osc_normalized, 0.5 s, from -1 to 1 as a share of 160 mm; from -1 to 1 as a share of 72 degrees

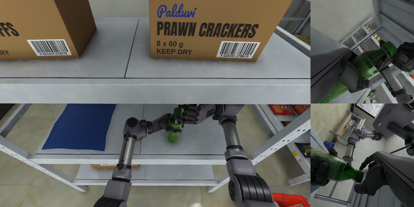R 606 -99 241, 40 91 -13, -89 42 17, 28, tips 15 17 124, 23 75 125, 5 44 74, -11 40 66, -27 37 59. L 600 -120 138, -41 -91 0, -91 41 0, 24, tips 15 -21 123, 22 -64 124, 5 -56 124, -12 -63 120, -36 -83 110. Base. Head 0 48. Camera 239 0 695, 67 0 -74, 0 -100 0

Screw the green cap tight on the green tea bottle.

[-0.006, 0.004, 0.001, 0.001, -0.001, -0.006, 0.59, -0.004, 0.047, 0.000, -0.008, -0.038, 0.000, 0.000, 0.000, 0.000, 0.000, 0.000, 0.000, 0.000, 0.000, 0.000, 0.000, 0.000, 0.000, 0.000, 0.000, 0.000, 0.82, 0.000, 0.000, 0.000, 0.000, 0.000, 0.000, 0.000, 0.000, 0.000, 0.000, 0.000, 0.000, 0.000, 0.000, 0.000, 0.000, 0.000, 0.000, 0.000, 0.000]
